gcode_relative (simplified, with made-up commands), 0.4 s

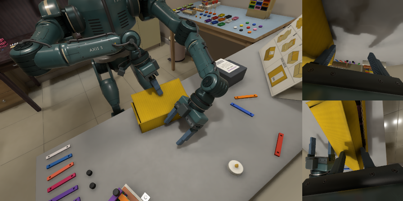R 469 60 814, 31 23 -92, -95 6 -30, 41. L 623 43 741, -2 -68 -73, 100 -4 1, 89. Base. Camera 872 -85 1198, -67 18 -72, 40 91 -14

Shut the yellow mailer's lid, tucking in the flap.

T1 G91 G1 X-3.8 Y0.5 Z-8.1 A0.1 B-5.1 C0.1 S39.9
T2 G91 G1 X0.0 Y0.0 Z0.0 A0.0 B0.0 C0.0 S89.5
